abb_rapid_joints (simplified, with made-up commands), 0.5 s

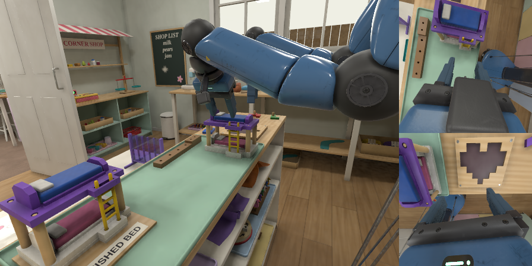R joints 7 19 95 0 -114 159, 539 -270 171, 1 1 -100, 24 -97 0, 94. L joints -7 13 100 34 -102 -68, 511 37 186, 5 -56 -83, -100 -8 0, 50. Torso joints 745. Camera 220 589 329, 53 -78 -32, -83 -55 -5
T_ROB_R: MoveAbsJ [7.1,19.4,94.7,0.4,-113.7,159.1], v10, fine, tool0;
T_ROB_R: g_MoveTo 94.0;
T_ROB_L: MoveAbsJ [-7.3,12.9,99.6,34.0,-102.1,-67.7], v10, fine, tool0;
T_ROB_L: g_MoveTo 50.2;
Set_torso [744.8];

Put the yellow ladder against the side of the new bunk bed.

T_ROB_R: MoveAbsJ [7.0,19.4,94.7,0.4,-113.7,159.2], v10, fine, tool0;
T_ROB_L: MoveAbsJ [-5.0,12.7,100.1,34.8,-104.0,-69.7], v40, fine, tool0;
T_ROB_L: g_MoveTo 93.9;
